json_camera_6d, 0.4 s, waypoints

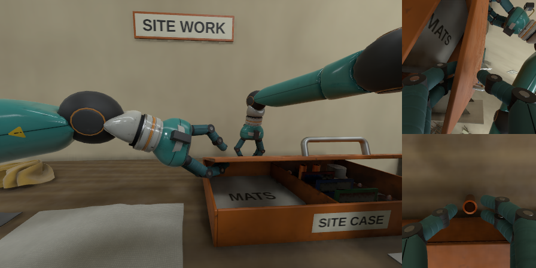R 195 101 569, -3 95 33, 100 1 7, 32, tips 0 -25 146, 12 24 147, -12 24 147. L 43 47 307, 81 30 50, 14 -93 33, 21, tips 0 20 145, 12 -18 147, -12 -19 147. Base. Head -12 8. Camera 246, 0 -99 -14
{"right": {"position": [0.195, 0.101, 0.569], "rotation": [-0.065, -0.327, 0.943, 0.998, 0.005, 0.070], "gripper": 0.032, "thumb": [0.000, -0.025, 0.146], "index": [0.012, 0.024, 0.147], "middle": [-0.012, 0.024, 0.147]}, "left": {"position": [0.043, 0.047, 0.307], "rotation": [-0.564, 0.199, 0.802, 0.138, -0.934, 0.329], "gripper": 0.021, "thumb": [0.000, 0.020, 0.145], "index": [0.012, -0.018, 0.147], "middle": [-0.012, -0.019, 0.147]}, "base": [0.000, 0.000, 0.000], "head": [-0.208, 0.141]}

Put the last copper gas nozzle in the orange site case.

{"right": {"position": [0.195, 0.122, 0.572], "rotation": [-0.065, -0.327, 0.943, 0.997, 0.005, 0.071], "gripper": 0.032, "thumb": [0.000, -0.025, 0.146], "index": [0.012, 0.024, 0.147], "middle": [-0.012, 0.024, 0.147]}, "left": {"position": [0.043, 0.046, 0.306], "rotation": [-0.562, 0.202, 0.802, 0.136, -0.934, 0.331], "gripper": 0.006, "thumb": [0.000, 0.019, 0.146], "index": [0.012, -0.018, 0.146], "middle": [-0.012, -0.010, 0.144]}, "base": [0.000, 0.000, 0.000], "head": [-0.208, 0.141]}
